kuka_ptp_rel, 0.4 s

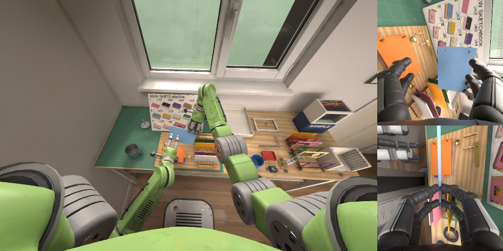R joints -14 23 46 30 137 154 139, 520 -2 237, -36 26 -90, 93 -1 -38, 0, tips 18 -7 145, 18 7 145, -18 7 145, -18 -7 145. L joints -32 -47 28 117 128 62 10, 431 115 213, 83 2 -56, 55 -27 79, 115, tips 18 65 147, 18 -65 146, -18 -65 147, -18 65 146. Torso joints 826. Base. Head 2 55. Camera 106 4 882, 58 2 -82, 4 -100 0

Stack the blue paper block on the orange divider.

R: PTP_REL {A1 -0.59, A2 3.21, A3 -4.53, A4 -0.31, A5 3.07, A6 -0.54, A7 1.90}
L: PTP_REL {A1 1.52, A2 6.53, A3 -2.46, A4 -5.88, A5 -3.02, A6 -9.45, A7 4.90}
L: GRIP(115.1)
